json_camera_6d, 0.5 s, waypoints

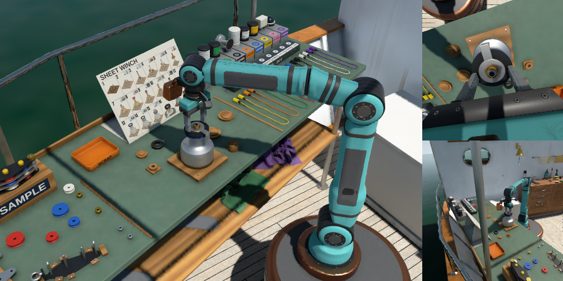R -56 -62 1606, 0 76 64, -69 47 -55, 66. Base. Camera 1168, 0 -77 -64
{"arm": {"position": [-0.056, -0.062, 1.606], "rotation": [0.720, 0.446, -0.533, -0.694, 0.465, -0.549], "gripper": 0.066}, "base": [0.000, 0.000, 0.000]}

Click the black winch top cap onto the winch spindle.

{"arm": {"position": [-0.182, -0.094, 1.673], "rotation": [0.207, 0.626, -0.752, -0.978, 0.135, -0.157], "gripper": 0.066}, "base": [0.000, 0.000, 0.000]}
